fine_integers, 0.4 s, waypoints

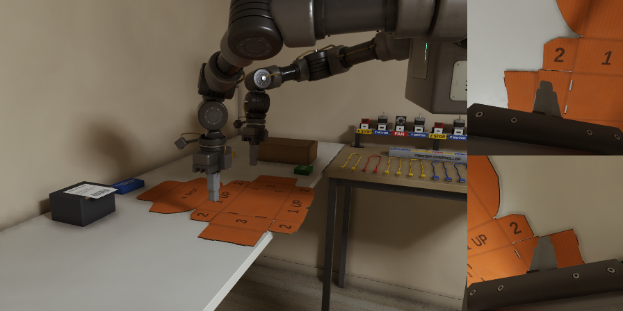R 588 -270 861, 1 18 -98, -21 -96 -18, 0. L 592 124 872, 0 0 -100, -22 -98 0, 0. Base. Camera 285 958 1191, 28 -93 -23, -96 -29 0
58754,-27036,86134,-29416,3139,139,0,59241,12355,87158,31208,-3444,-71,0,0,0,0

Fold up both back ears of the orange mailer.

61020,-25004,83261,-31365,737,-81,27,62916,14738,83484,31417,-882,29,0,2,0,-12
